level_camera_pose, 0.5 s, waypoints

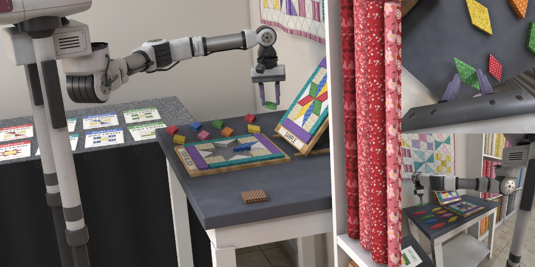R 186 551 2191, 1 100 1, -99 1 15, 38. Base. Camera 619, -3 28 96, 100 9 0
R547638798501600501401501515038 B500500500

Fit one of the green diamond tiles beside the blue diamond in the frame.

R525637755500600500408500539034
